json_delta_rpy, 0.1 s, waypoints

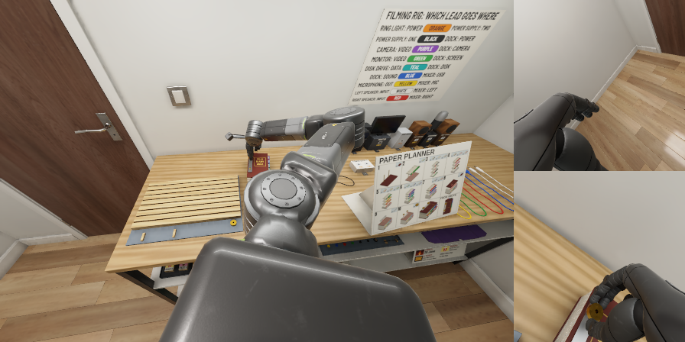R 184 -724 87, 0 0 -100, 30 -95 0, 19, tips 15 29 125, 24 63 126, 6 64 126, -10 40 66, -21 39 59. L 271 340 515, 0 0 -100, -100 0 0, 96, tips 15 12 123, 21 -106 124, 4 -106 125, -13 -107 122, -28 -104 102. Base. Head -77 44. Camera 10 -82 622, 16 -70 -69, -97 -22 1

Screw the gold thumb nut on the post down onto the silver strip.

{"right": {"rotation": {"roll": 0.1, "pitch": -0.1, "yaw": -22.6}, "grip": 0.01, "thumb": {"thumb_x": 2.5, "thumb_y": 22.0, "thumb_z": -8.0}, "index": {"index_x": -2.0, "index_y": -8.9, "index_z": -3.5}, "middle": {"middle_x": 0.0, "middle_y": -12.1, "middle_z": -5.6}, "ring": {"ring_x": 0.0, "ring_y": 0.0, "ring_z": -3.0}, "little": {"little_x": 0.5, "little_y": 0.0, "little_z": -2.5}}, "left": {"position": {"x": 0.1, "y": 0.4, "z": -0.1}, "rotation": {"roll": -0.2, "pitch": 0.1, "yaw": 0.1}}, "base": {"forward": 0.3, "left": -0.2, "turn_left": 0.0}, "head": {"pan": 0.2, "tilt": 0.0}}
